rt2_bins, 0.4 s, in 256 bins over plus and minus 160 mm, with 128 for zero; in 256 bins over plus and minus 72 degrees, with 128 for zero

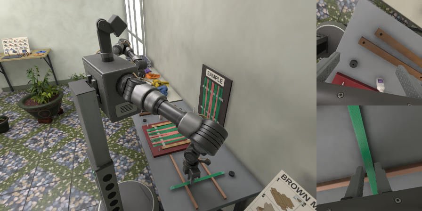R 237 -482 39, 1 0 -100, -30 -95 0, 21. L 386 296 177, 0 0 -100, 100 0 0, 110. Base. Camera -263 -936 908, 48 72 -51, 82 -57 -3

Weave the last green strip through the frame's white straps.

0 129 129 119 128 129 128 205 128 128 128 128 128 128 0 128 128 128
